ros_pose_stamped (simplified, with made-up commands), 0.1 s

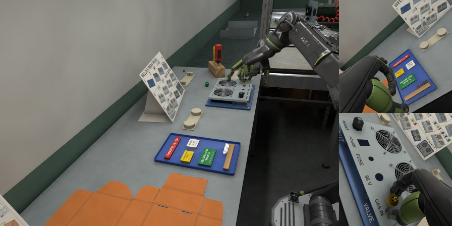R 492 -414 72, 1 0 -100, 79 61 1, 31, tips 15 24 125, 24 70 126, 7 69 126, -10 41 66, -21 39 60. L 404 265 329, -1 -1 -100, -100 1 1, 61, tips 14 -6 125, 19 -31 88, 4 -132 119, -9 -33 68, -19 -34 62. Base. Camera 338 1193 690, 35 -81 -47, -93 -36 -7
right_pose: {position: {x: 0.4921, y: -0.4137, z: 0.0719}, orientation: {x: 0.440, y: 0.898, z: 0.003, w: 0.004}}
right_gripper: {position: 0.0310}
right_thumb: {thumb_x: 0.0151, thumb_y: 0.0237, thumb_z: 0.1246}
right_index: {index_x: 0.0238, index_y: 0.0700, index_z: 0.1255}
right_middle: {middle_x: 0.0067, middle_y: 0.0694, middle_z: 0.1257}
right_ring: {ring_x: -0.0103, ring_y: 0.0406, ring_z: 0.0661}
right_little: {little_x: -0.0210, little_y: 0.0391, little_z: 0.0597}
left_pose: {position: {x: 0.4036, y: 0.2647, z: 0.3290}, orientation: {x: 0.704, y: -0.710, z: -0.002, w: 0.006}}
left_gripper: {position: 0.0607}
left_thumb: {thumb_x: 0.0137, thumb_y: -0.0056, thumb_z: 0.1248}
left_index: {index_x: 0.0194, index_y: -0.0308, index_z: 0.0877}
left_middle: {middle_x: 0.0044, middle_y: -0.1317, middle_z: 0.1186}
left_ring: {ring_x: -0.0092, ring_y: -0.0328, ring_z: 0.0677}
left_little: {little_x: -0.0194, little_y: -0.0337, little_z: 0.0616}
base: {forward: 0.0000, left: 0.0000, turn_left: 0.000}

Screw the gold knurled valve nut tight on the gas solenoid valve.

right_pose: {position: {x: 0.4925, y: -0.4130, z: 0.0715}, orientation: {x: 0.285, y: 0.958, z: 0.012, w: 0.001}}
right_gripper: {position: 0.0312}
right_thumb: {thumb_x: 0.0156, thumb_y: 0.0236, thumb_z: 0.1246}
right_index: {index_x: 0.0238, index_y: 0.0692, index_z: 0.1256}
right_middle: {middle_x: 0.0067, middle_y: 0.0688, middle_z: 0.1252}
right_ring: {ring_x: -0.0104, ring_y: 0.0406, ring_z: 0.0657}
right_little: {little_x: -0.0207, little_y: 0.0391, little_z: 0.0598}
left_pose: {position: {x: 0.4034, y: 0.2649, z: 0.3293}, orientation: {x: 0.704, y: -0.710, z: -0.002, w: 0.007}}
left_gripper: {position: 0.0609}
left_thumb: {thumb_x: 0.0138, thumb_y: -0.0053, thumb_z: 0.1248}
left_index: {index_x: 0.0194, index_y: -0.0308, index_z: 0.0876}
left_ring: {ring_x: -0.0097, ring_y: -0.0326, ring_z: 0.0671}
left_little: {little_x: -0.0184, little_y: -0.0338, little_z: 0.0621}
base: {forward: -0.0001, left: 0.0000, turn_left: 0.000}
